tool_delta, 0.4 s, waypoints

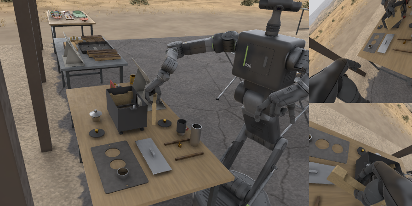R 26 640 1272, 17 99 0, -98 17 5, 13, tips 15 31 124, 24 59 125, 7 59 126, -10 42 56, -22 42 51. L 439 438 775, 0 100 0, 99 0 -14, 96, tips 15 12 123, 24 -105 124, 6 -106 125, -10 -40 67, -22 -39 60. Base. Camera 883, 2 45 89, 100 -4 0

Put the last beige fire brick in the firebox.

R452571404499507549487t502522492i498489496m499488495r500499501l500500500 L500500500500500500500t500500500i500500500m500500500r500500501l500500500 B500500500
